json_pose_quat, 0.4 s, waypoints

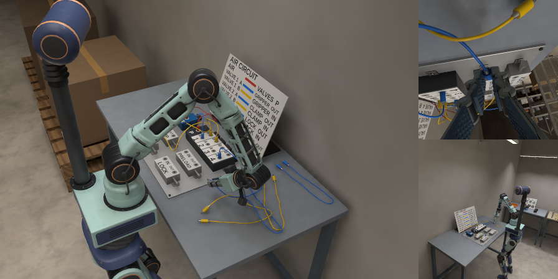R 374 -3 82, -15 75 -65, -98 -19 0, 12. Base. Camera -199 -984 1161, 39 69 -61, 88 -48 1
{"arm": {"position": [0.374, -0.003, 0.082], "rotation": [0.266, -0.700, 0.578, 0.324], "gripper": 0.012}, "base": [0.000, 0.000, 0.000]}

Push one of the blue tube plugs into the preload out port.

{"arm": {"position": [0.367, 0.071, 0.145], "rotation": [0.164, -0.764, 0.584, 0.220], "gripper": 0.000}}
